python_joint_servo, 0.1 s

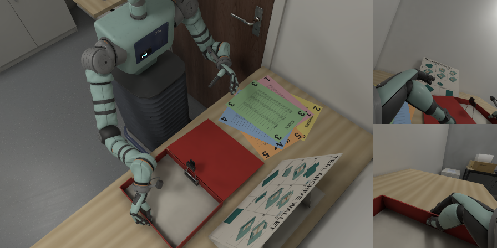R joints 35 30 10 90 18 -100 131, 610 -490 31, 60 -4 -80, -7 -100 0, 0, tips 13 34 105, 19 43 106, 5 44 105. L joints 23 19 -13 134 45 -59 85, 477 42 189, 24 -93 -28, -95 -18 -25, 81, tips 13 10 103, 18 -89 104, 3 -89 105. Torso joints 182. Base. Camera 953 -542 1048, -44 36 -83, 70 71 -7
right.servo_j([0.606, 0.523, 0.181, 1.565, 0.317, -1.754, 2.284])
right.gripper.move(0.000)
right.move_thumb(0.013, 0.034, 0.105)
right.move_index(0.019, 0.043, 0.106)
right.move_middle(0.005, 0.044, 0.105)
left.servo_j([0.405, 0.326, -0.231, 2.345, 0.793, -1.029, 1.475])
left.gripper.move(0.081)
left.move_thumb(0.013, 0.010, 0.103)
left.move_index(0.018, -0.089, 0.104)
left.move_middle(0.003, -0.089, 0.105)
torso.move(0.182)
base.move(0.000, 0.000, 0.000)

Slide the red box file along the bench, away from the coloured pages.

right.servo_j([0.606, 0.596, 0.202, 1.489, 0.348, -1.665, 2.234])
right.move_thumb(0.016, 0.059, 0.091)
right.move_index(0.015, 0.025, 0.097)
right.move_middle(0.004, 0.037, 0.100)
left.servo_j([0.407, 0.326, -0.231, 2.346, 0.793, -1.032, 1.478])
